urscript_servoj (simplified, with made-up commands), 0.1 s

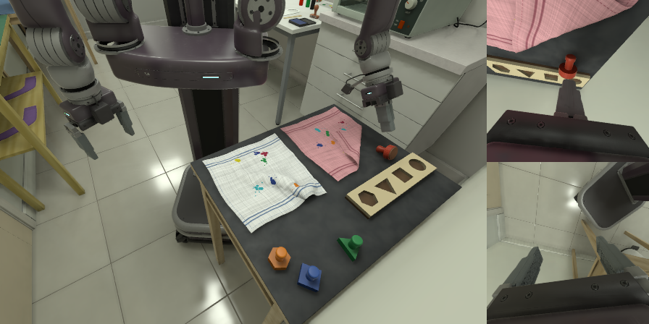R joints -6 12 33 128 -1 6 -54, 299 -164 872, 1 0 -100, -87 50 -1, 94. L joints 89 22 44 107 -63 -36 12, 181 560 864, 52 36 -77, -58 82 -1, 0. Torso joints 694. Base. Camera 693 180 1256, -67 -2 -74, -6 100 2
right: servoj([-0.1000, 0.2078, 0.5803, 2.2303, -0.0090, 0.1120, -0.9387])
right: rq_move(0)
left: servoj([1.5589, 0.3769, 0.7596, 1.8673, -1.1033, -0.6215, 0.2022])
left: rq_move(255)
set_torso([0.694])
set_base([0.000, 0.000, 0.0000])

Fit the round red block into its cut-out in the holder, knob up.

right: servoj([-0.1010, 0.2078, 0.5799, 2.2301, -0.0100, 0.1127, -0.9369])
left: servoj([1.5503, 0.4047, 0.7729, 1.8377, -1.0815, -0.6247, 0.1858])
left: rq_move(146)
set_base([0.000, 0.000, -0.0001])
